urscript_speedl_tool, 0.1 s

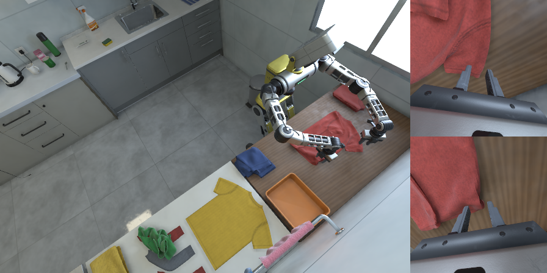R 581 1279 526, 0 100 0, 47 0 -89, 40. L 880 1284 624, 0 100 0, 98 0 -21, 33. Base. Camera 1345, -12 86 50, 99 14 0

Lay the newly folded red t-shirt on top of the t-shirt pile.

speedl(in_tool([0.000, 0.000, 0.000, 0.00, 0.00, 0.00]), a=5) # right
rq_move(163) # right
speedl(in_tool([0.000, 0.000, 0.000, 0.00, 0.00, 0.00]), a=5) # left
rq_move(178) # left
set_base([0.000, 0.000, 0.00])
